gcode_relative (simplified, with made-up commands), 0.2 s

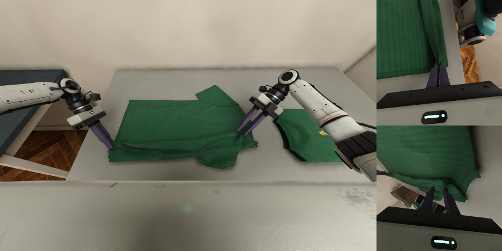R 424 -245 851, -45 55 -71, -28 -83 -47, 30. L 354 335 842, -52 -38 -76, -82 -2 57, 4. Base. Head 0 58. Camera 139 0 1350, 53 0 -85, 0 -100 0

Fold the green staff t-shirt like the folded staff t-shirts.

T1 G91 G1 X10.0 Y-13.3 Z24.2
T2 G91 G1 X0.2 Y0.1 Z-0.6 A0.0 B0.0 C0.0 S2.3
